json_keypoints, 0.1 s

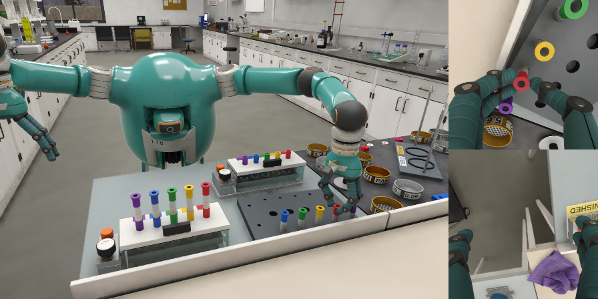R 553 -316 237, 1 0 -100, 0 100 0, 126, tips 0 -75 146, 12 74 147, -12 74 147. L 617 430 79, 3 2 -100, -85 -52 -4, 16, tips 0 17 146, 12 -16 147, -12 -16 147. Camera 1217 45 527, -90 14 -41, 15 99 1
{"right": {"points": [552.3, -316.0, 357.0, 553.2, -388.7, 236.8, 553.0, -242.6, 237.2], "thumb": [0.0, -74.9, 145.6], "index": [11.5, 73.6, 146.7], "middle": [-11.5, 73.6, 146.7]}, "left": {"points": [613.4, 427.7, 198.6, 601.8, 421.2, 78.0, 632.1, 439.7, 79.4], "thumb": [0.0, 16.6, 145.9], "index": [11.5, -15.8, 147.0], "middle": [-11.5, -16.3, 146.6]}}

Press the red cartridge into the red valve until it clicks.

{"left": {"points": [613.4, 427.7, 199.5, 608.4, 425.3, 79.2, 625.5, 435.6, 79.9], "thumb": [0.0, 10.8, 145.9], "index": [11.5, -9.9, 147.0], "middle": [-11.5, -11.4, 146.7]}}
